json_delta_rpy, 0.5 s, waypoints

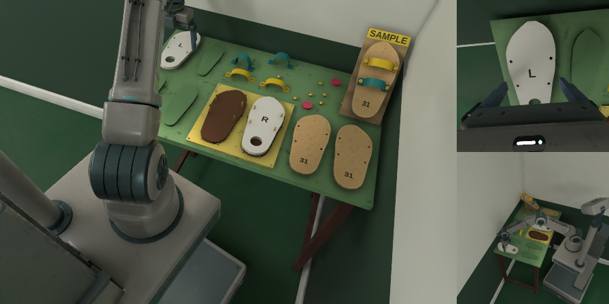R 603 348 46, 0 0 -100, 22 -98 0, 108. Base. Camera -94 -294 700, 50 29 -82, 55 -84 3

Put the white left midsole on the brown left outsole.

{"arm": {"position": {"x": 0.4, "y": 0.4, "z": -24.0}}}
